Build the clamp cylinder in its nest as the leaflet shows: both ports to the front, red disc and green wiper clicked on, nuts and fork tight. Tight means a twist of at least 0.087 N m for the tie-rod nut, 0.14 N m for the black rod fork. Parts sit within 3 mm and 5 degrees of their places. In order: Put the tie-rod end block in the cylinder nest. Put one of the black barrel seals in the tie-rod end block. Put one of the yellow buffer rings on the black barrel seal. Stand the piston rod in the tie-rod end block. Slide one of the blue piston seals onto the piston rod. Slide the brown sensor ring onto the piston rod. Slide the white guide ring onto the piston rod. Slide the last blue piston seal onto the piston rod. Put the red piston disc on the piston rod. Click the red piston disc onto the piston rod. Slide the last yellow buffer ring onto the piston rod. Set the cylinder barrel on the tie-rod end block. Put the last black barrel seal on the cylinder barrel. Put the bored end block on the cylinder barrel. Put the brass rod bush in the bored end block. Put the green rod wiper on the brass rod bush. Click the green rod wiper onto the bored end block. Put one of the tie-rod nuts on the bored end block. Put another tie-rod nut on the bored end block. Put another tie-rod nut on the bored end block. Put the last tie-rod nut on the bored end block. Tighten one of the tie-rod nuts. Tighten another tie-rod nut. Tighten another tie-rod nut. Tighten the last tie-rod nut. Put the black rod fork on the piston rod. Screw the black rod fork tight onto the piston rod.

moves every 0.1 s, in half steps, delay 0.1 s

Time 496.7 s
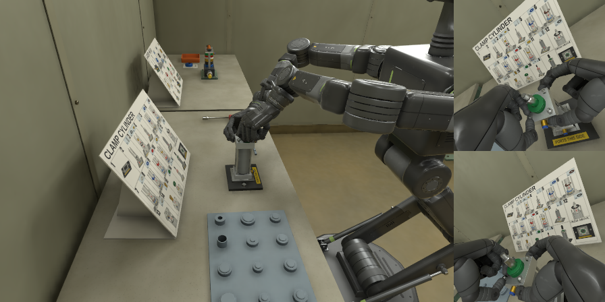C532 R512614459508534406400500491052t515513624i522579625m506579625r490543556l478542551e574571565 L518614448500600500595499533000t518464606i519442606m507456570r490459562l479460556e568552381

Rt503537491i500480497 L504498502500388500500i500499500
L504498502500384500500e489524602
L504498500498394499500
L505498498498416499500i500501501m499500505r500500504l501501503
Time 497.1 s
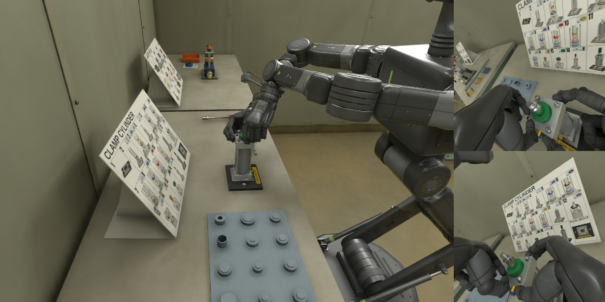C532 R512615459508534406400500492052t515513624i524579626m507579625r490543556l478542551e574571565 L518614449500600501548499588002t518466606i519440607m507456570r490459562l478460556e565554398

L505498498500452500500t500498500i500500501m499500504
L503498497499484502500t500495498i500503499m500500502r500500501l501500501
L503498497500524500500t501490496i501507496m500500497r500500497l500500498
L502498496500556500500t501492497i501506497e501480457
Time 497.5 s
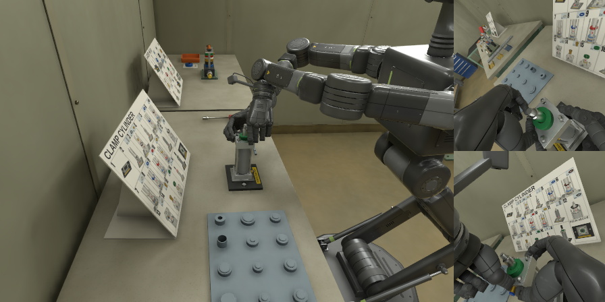C532 R512614459508534406400500491052t515512624i524579626m507579625r490543556l478542551e574570565 L518614449500600500522500598000t518464606i518441607m506456573r490459565l479461559e565558407

L501496494500586500500t501493497m500500497r500500497l500500497
L501498494500608500500i501506497m500500497r500500497e507470412
L500498496502618501500t501491496i501507497m500500497l501499498
L500498496502614501500t501493497i501505498m500500498
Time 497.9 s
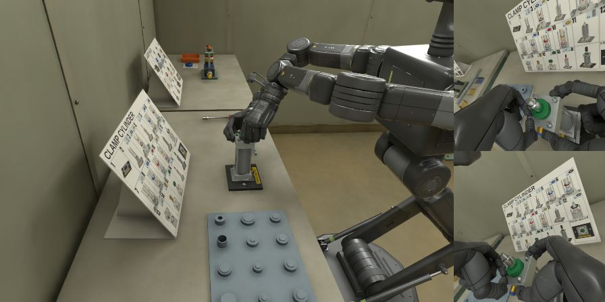C532 R512614459508534406400500492052t515513624i524579626m507579625r490543556l478542551e574571565 L518614449501600500575499567000t518463606i518442607m506456569r490460561l479461555e566553395

L499498497502576501500t500498499i500502499m500500501r500500501l500500501
L501498498500526500500t500501500i500499500m500500502e505498478
L502498501500462500500t500502500i500498500
L502498501500414500500e486500579
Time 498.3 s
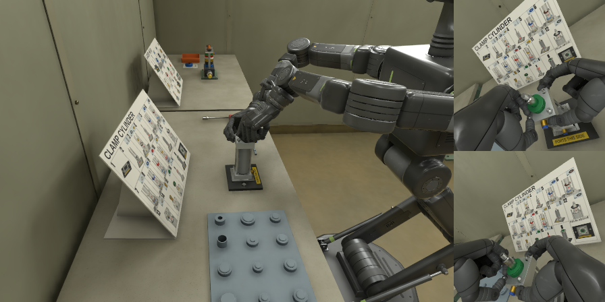C532 R512614459508534406400500492052t515513624i524579626m507579625r490543556l478542551e574571565 L518614448501600500595499532000t518464606i518442607m506457569r491460561l479461556e568552381

L504498502500388500500
L504498500499382502500
L506500501498396499500
L505498498498418499500
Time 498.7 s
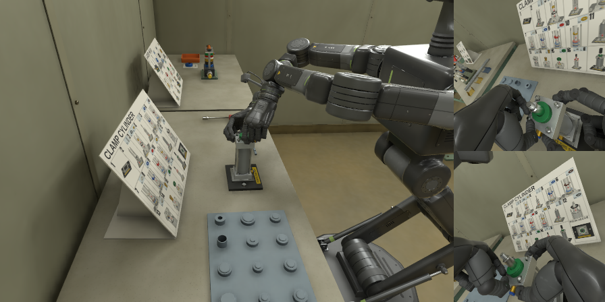C532 R512615460508534406400500492052t515512624i524579626m507579625r490543556l478542551e574571565 L518614449500600501547499588002t517465606i519440607m506456570r490460562l479461556e565554398

L505498498500452500500
Lt500501500i500499500m500500502r500500502l500500501
hold
hold
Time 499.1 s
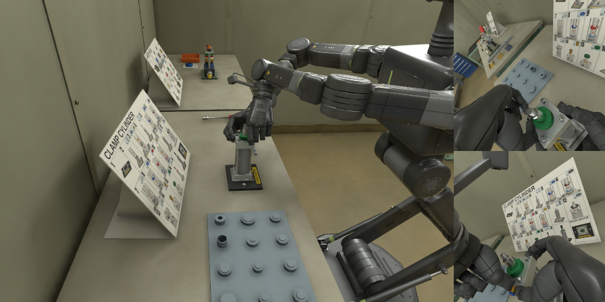C532 R512614459508534406400500491052t515512624i524579626m507579625r490543556l478542551e574571565 L519614449500600501519499598003t518466606i519440607m506456570r491460563l478461557e565558407

Lm500500502r500500501l500500501
Lt500497500i500504501m500500503r500500503l501500503
L501498498500498500500t500497499i500502500m500500502r500500502l501500502
L501500498500514500500t501493497i501505498m500500498r499500499l501500499e501492494
L502500496500540500500t501492496i501505496r500500497
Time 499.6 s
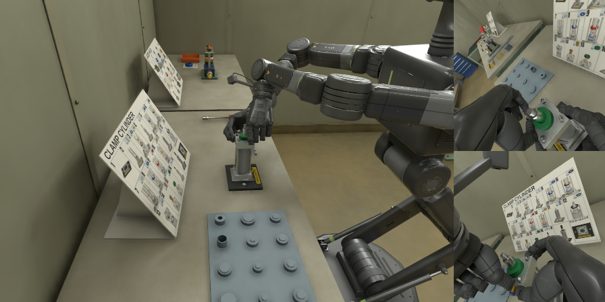C532 R512614459508534406400500492052t515512624i524579626m507579625r490543556l478542551e574571565 L518614449501600500520500598000t517464606i519442607m506457574r491460566l479461559e565558408

L502500494500572500500t501494497i501504497m500500497
L501498494500598500500t501494497i501505498m500500497r500500497l500500498e504474419
L500498496502614501500t501493497m500500497r500500497l500500498
L500498496502620501500t501492496i501506498m500500497l500500498e515480398
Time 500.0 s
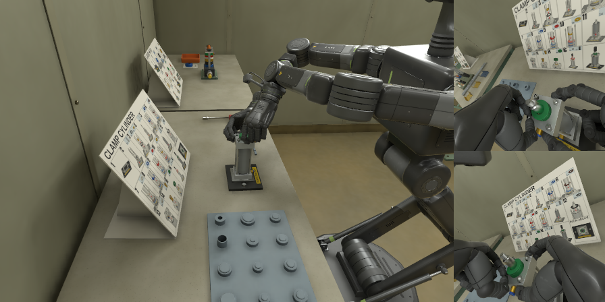C532 R512614459508534406400500492052t515512624i524579626m507579625r490543556l478542551e574571565 L518614449501600500567500574000t518463606i519442606m506456569r490460562l479461556e565554397

L500498496500596500500t500496498i500503499m500500499r500500499
L501498498500552500500t500500499i500500499m500500502r500500502l500500501
L500500500502492501500t500501500i500499500r500500502
L502500501502436501500t500502500i500498500
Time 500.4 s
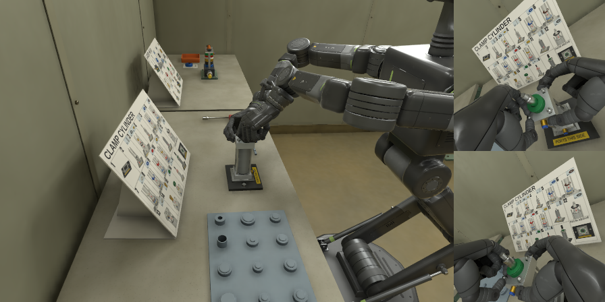C532 R512614459508534406400500492052t515512624i524579626m507579625r490543556l478542551e574571565 L518614448501600500596499529000t518464606i519442606m506457569r490460561l479461555e568551382

L504498502500398500500t500501500e484508593
L504498502500382500500
L504498500498388499500
L505498498498404499500
